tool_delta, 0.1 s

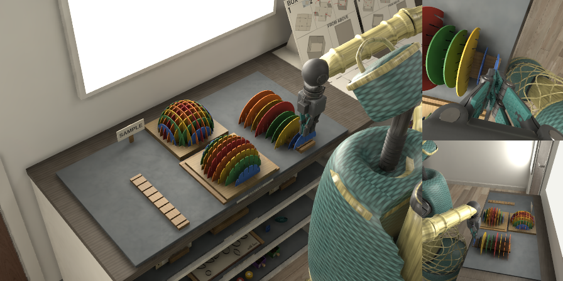R 322 1203 1386, 0 100 -1, 64 -1 -77, 2. Base. Camera 2063, 0 67 74, 100 0 0

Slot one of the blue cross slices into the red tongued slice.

R472500467500500500498 B500500500
